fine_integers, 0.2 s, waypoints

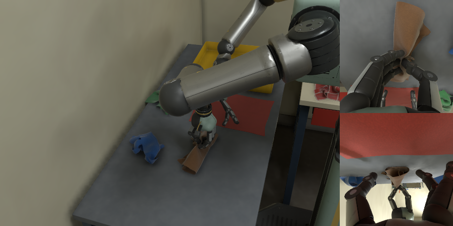R 410 -86 43, 0 67 -74, -100 -2 -2, 90, tips 0 -55 145, 23 103 129, 0 53 147, -23 103 129. L 395 81 64, 1 0 -100, 100 -5 1, 0, tips 0 20 142, 23 8 143, 0 3 145, -23 8 142. Base. Camera 96 1051 998, 32 -72 -61, -93 -35 -7
40951,-8587,4276,-18131,17688,6718,8954,0,-5453,14501,2303,10259,12891,0,5272,14651,-2303,10255,12898,39524,8084,6430,22790,21570,68,0,0,2021,14244,2303,784,14261,0,265,14525,-2303,813,14230,0,0,0

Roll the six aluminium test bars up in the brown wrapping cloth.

40984,-8509,4192,-17989,17741,6778,9021,0,-5490,14496,2303,10289,12852,0,5307,14648,-2303,10263,12889,39516,8070,6446,22790,21570,76,0,0,1369,14024,2303,802,14291,0,844,14298,-2303,781,14235,-26,6,0
